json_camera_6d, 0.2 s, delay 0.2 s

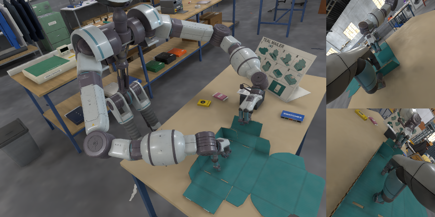R 288 251 1014, 30 81 50, 61 -56 56, 51, tips 21 8 152, 21 104 154, 8 54 91. L 447 89 1142, 5 96 29, 66 -25 71, 2, tips 25 -41 130, 28 -72 131, 9 -54 87. Base. Camera 1673, -17 -78 -60
{"right": {"position": [0.288, 0.251, 1.014], "rotation": [-0.735, -0.137, 0.664, 0.609, -0.565, 0.557], "gripper": 0.051, "thumb": [0.021, 0.008, 0.152], "index": [0.021, 0.104, 0.154], "middle": [0.008, 0.054, 0.091]}, "left": {"position": [0.447, 0.089, 1.142], "rotation": [-0.747, -0.155, 0.647, 0.664, -0.246, 0.707], "gripper": 0.002, "thumb": [0.025, -0.041, 0.130], "index": [0.028, -0.072, 0.131], "middle": [0.009, -0.054, 0.087]}, "base": [0.000, 0.000, 0.000]}

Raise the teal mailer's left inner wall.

{"right": {"position": [0.292, 0.272, 1.028], "rotation": [-0.739, -0.145, 0.657, 0.608, -0.563, 0.560], "gripper": 0.048, "thumb": [0.021, 0.012, 0.154], "index": [0.022, 0.104, 0.155], "middle": [0.009, 0.054, 0.090]}, "left": {"position": [0.445, 0.093, 1.135], "rotation": [-0.745, -0.159, 0.648, 0.657, -0.340, 0.672], "gripper": 0.001, "thumb": [0.025, -0.041, 0.130], "index": [0.028, -0.071, 0.131], "middle": [0.009, -0.054, 0.080]}, "base": [0.000, 0.000, 0.000]}
